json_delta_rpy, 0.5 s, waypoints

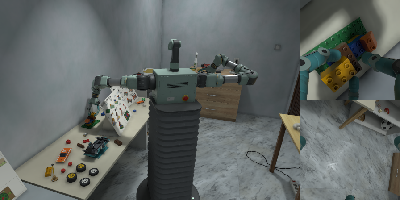R 345 -381 393, 51 30 -81, 70 -69 19, 142, tips 0 -82 147, 71 41 147, -71 41 147. L 412 610 84, -39 24 -89, -77 45 46, 43, tips 0 29 145, 28 -8 144, -29 -8 144. Base. Camera -1353 449 901, 91 -19 -37, -20 -98 2

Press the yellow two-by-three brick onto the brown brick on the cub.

{"right": {"position": {"x": 1.6, "y": 0.9, "z": -0.4}, "rotation": {"roll": -0.1, "pitch": 0.1, "yaw": 0.0}}, "left": {"position": {"x": -6.4, "y": 2.3, "z": 23.4}, "rotation": {"roll": -0.1, "pitch": 0.1, "yaw": -0.1}, "grip": 0.42, "thumb": {"thumb_x": 0.0, "thumb_y": 8.2, "thumb_z": 1.4}, "index": {"index_x": 6.2, "index_y": -13.5, "index_z": 3.1}, "middle": {"middle_x": -4.1, "middle_y": -11.5, "middle_z": 2.8}}, "base": {"forward": 0.1, "left": -0.1, "turn_left": 0.0}}
